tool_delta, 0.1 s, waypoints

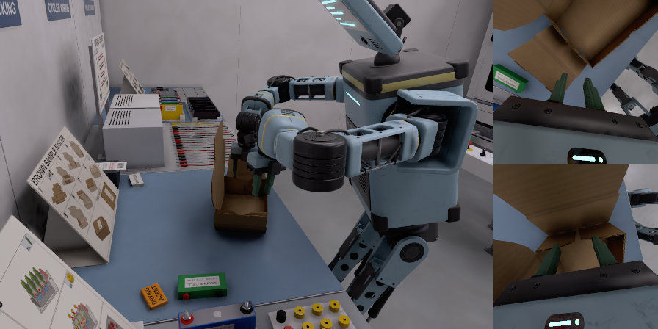R 22 558 1169, -1 100 1, 100 1 -5, 60. L 69 475 898, -11 99 5, 86 6 51, 31. Base. Camera 647, 2 40 92, 100 -5 0

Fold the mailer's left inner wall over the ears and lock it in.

R501500510499500500501 L487477499502501482500 B500500500
